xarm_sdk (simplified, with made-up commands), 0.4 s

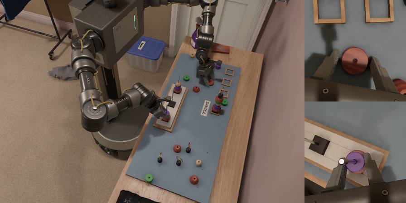R 495 -192 94, 36 37 -85, 71 -70 0, 32. L 593 194 34, 42 -3 -91, -9 -100 0, 58. Camera 825 -878 1236, -31 51 -81, 86 52 0
right.set_servo_cartesian([495.1, -191.7, 93.7, -179.8, -31.4, 45.3])
right.set_gripper_position(247)
left.set_servo_cartesian([593.1, 194.0, 34.2, -179.8, -24.9, -5.2])
left.set_gripper_position(451)

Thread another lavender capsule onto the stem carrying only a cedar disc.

right.set_servo_cartesian([494.8, -192.2, 92.0, -179.9, -32.0, 45.3])
right.set_gripper_position(349)
left.set_servo_cartesian([593.1, 194.2, 32.4, -179.8, -24.9, -5.2])
left.set_gripper_position(320)
